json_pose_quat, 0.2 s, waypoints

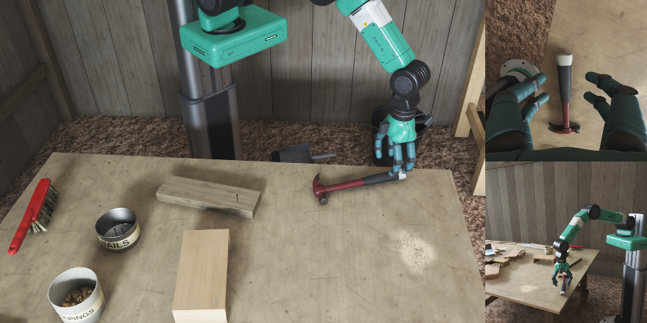R 657 115 68, -2 -4 -100, 92 -40 0, 60, tips 18 -38 147, 18 38 146, -18 38 146, -18 -38 146. Camera 1239 -734 896, -65 42 -64, 59 81 -7
{"arm": {"position": [0.657, 0.115, 0.068], "rotation": [0.011, 0.835, 0.549, -0.019], "gripper": 0.060, "thumb": [0.018, -0.038, 0.147], "index": [0.018, 0.038, 0.146], "middle": [-0.018, 0.038, 0.146], "ring": [-0.018, -0.038, 0.146]}}

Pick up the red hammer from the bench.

{"arm": {"position": [0.654, 0.115, 0.044], "rotation": [0.011, 0.835, 0.550, -0.019], "gripper": 0.049, "thumb": [0.018, -0.033, 0.147], "index": [0.018, 0.033, 0.146], "middle": [-0.018, 0.033, 0.146], "ring": [-0.018, -0.033, 0.146]}}
